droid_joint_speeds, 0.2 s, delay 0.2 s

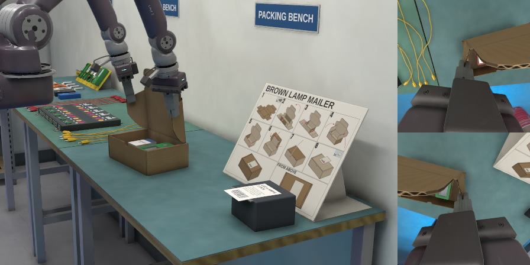R joints -6 41 15 99 18 12 -37, 507 -127 185, 22 9 -97, 44 -90 2, 2. L joints -7 39 19 98 10 12 -26, 502 128 186, 22 -6 -97, -38 -92 -3, 2. Torso joints 831. Base. Camera -366 -1501 546, 56 79 -25, 82 -57 0

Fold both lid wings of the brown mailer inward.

[-0.14, 0.07, -0.14, 0.09, -0.54, -0.04, 1.34, 1.00, -0.13, 0.04, -0.09, 0.06, -0.45, -0.01, 1.26, 1.00, 0.000, 0.000, 0.000, 0.00]
